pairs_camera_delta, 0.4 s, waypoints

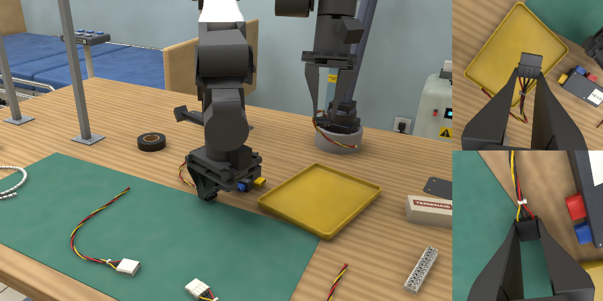R -34 70 702, 1 89 46, 73 -32 60, 23. L 148 -56 608, -7 97 22, -97 -11 20, 22. Camera 393, 0 -89 -45

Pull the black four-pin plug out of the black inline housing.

R: position x=+0 y=+4 z=-3 rotation rx=-0.1 ry=+0.1 rz=+0.0 grip=-10 | L: rotation rx=-1.7 ry=+1.1 rz=-0.6 grip=-9
